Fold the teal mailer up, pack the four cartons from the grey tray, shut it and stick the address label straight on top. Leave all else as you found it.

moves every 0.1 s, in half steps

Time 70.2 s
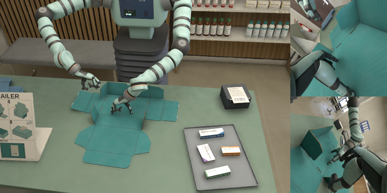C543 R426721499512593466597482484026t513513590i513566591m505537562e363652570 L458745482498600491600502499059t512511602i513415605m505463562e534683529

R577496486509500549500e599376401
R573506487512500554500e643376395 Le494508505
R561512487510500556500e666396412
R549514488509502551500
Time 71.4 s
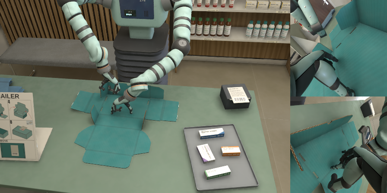C543 R443723496463589474593534484026t513513590i513566591m505537562e404624546 L458745482498600492600502499059t512511601i513414605m505463562e534683529

Lt505495502
Lt505494502
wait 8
Lt504495501
hold
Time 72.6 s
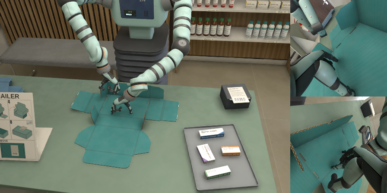C543 R443723496463589475593534484026t513513590i513566591m505537562e404624546 L458745482499600491600501499059t512510602i513415605m505463562e534682529

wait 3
Lt504496500i500511502
hold
hold
R499500499
hold
Lt505495501
Li501512502
hold
Lt505494502
hold
hold
R467496506498500486500
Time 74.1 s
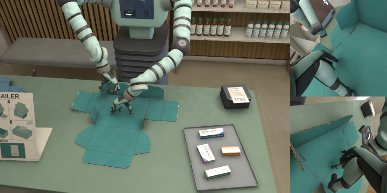C543 R443723496463589475593534484026t513513590i513566591m505537562e404624546 L458745482498600492600502499059t512511602i513415604m505463562e534683529

R433492513494502467500
R407492517493502454500
R390496520492502450500
R379512519491502454500
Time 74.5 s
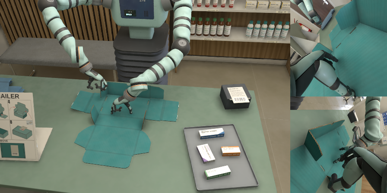C543 R426722499491595471598504482026t513513590i513566591m505537562e371638562 L458745482499600491600501499059t512510602i513415604m505463562e534682529

R380530518492500459500
R390546517492500464500
R403558516491500470500 Lt505495501
R434564511495500477500 Li502511503
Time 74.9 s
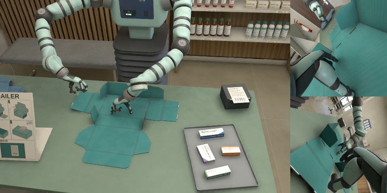C543 R403731503516592465596477483026t513513590i513566591m505537562e358662582 L458745482499600491600501499059t512511602i513415604m505463562e534683529

R466566504498502486500 Lt505495500
R487562501499502493500 Lt505496500
R497552500499500496500
R501530499 Li501511502
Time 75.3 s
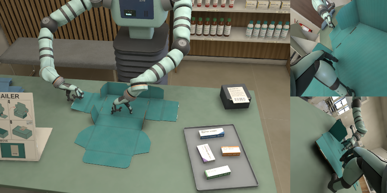C543 R398743504523591464594469483026t513513590i513566591m505537562e361674583 L458745482498600491600502499059t513511602i513415605m505463562e534683529

R506510497
R513500496499502496500 Lt504495501
R520496495499500493500t502500500
R523494492498500491500
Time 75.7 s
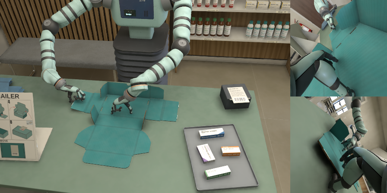C543 R401746504526589463593466483026t513513590i513566591m505537562e362676582 L458745482498600491600502499059t512511601i513415605m505463562e534683529

R521490494499500490500t500500501
R517482495499500490500t499500500 Lt505494502
R514474495499500493500
R513468496499500496500
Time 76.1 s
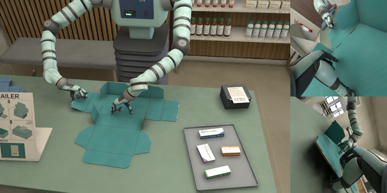C543 R405742503532587462590460483026t513513590i513566591m505537562e362677582 L458745482498600491600502499059t512511602i513415605m505463562e534683529

R513462496t501500500 Lt504493502
R523456495500500503500t500501500
R531448493501500507500
R540442490502500509500
